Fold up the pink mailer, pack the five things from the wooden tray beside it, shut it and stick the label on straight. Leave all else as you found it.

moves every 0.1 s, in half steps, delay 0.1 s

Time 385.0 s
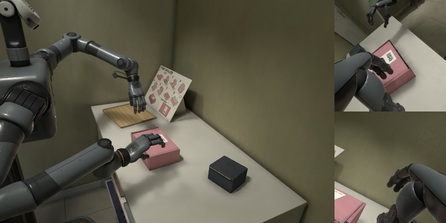C525 R487629444553562558557423529059t517509624i527585625m506585624r484585621e397602338 L459622531497600506455493589069t517496624i527410625m506410625r484410621e370548575

R497500501
R496498500 L499500502
R496498498
L497500501
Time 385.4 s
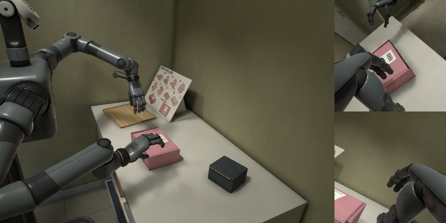C525 R487629444553562558557423529059t517509624i527585625m506585624r484585621e396601337 L459622532497600506455493589069t517496624i527410625m506410625r484410621e370548575

hold
hold
hold
hold
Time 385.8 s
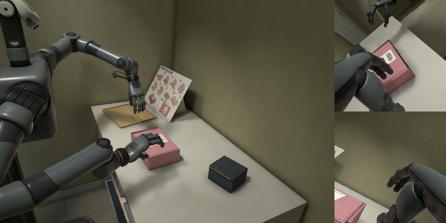C525 R486629444553562558557423529059t517509624i527585625m506585624r484585621e396601337 L458622532497600506455493589069t517496624i527410625m506410625r484410621e370548575

hold
hold
hold
hold
